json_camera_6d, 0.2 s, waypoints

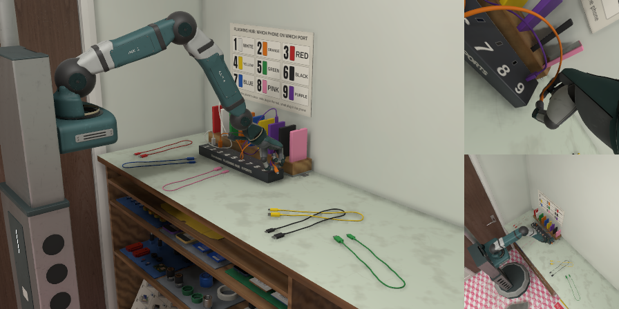R 151 56 1979, 20 97 15, 79 -25 57, 2, tips 18 35 106, 18 58 108, 7 45 63. Base. Camera 732, -1 -95 -32
{"arm": {"position": [0.151, 0.056, 1.979], "rotation": [-0.586, -0.010, 0.810, 0.786, -0.250, 0.565], "gripper": 0.002, "thumb": [0.018, 0.035, 0.106], "index": [0.018, 0.058, 0.108], "middle": [0.007, 0.045, 0.063]}, "base": [0.000, 0.000, 0.000]}

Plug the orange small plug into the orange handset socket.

{"arm": {"position": [0.130, 0.017, 1.971], "rotation": [-0.581, -0.030, 0.813, 0.792, -0.251, 0.557], "gripper": 0.000, "thumb": [0.019, 0.048, 0.100], "index": [0.020, 0.046, 0.101], "middle": [0.007, 0.045, 0.063]}, "base": [0.000, 0.000, 0.000]}
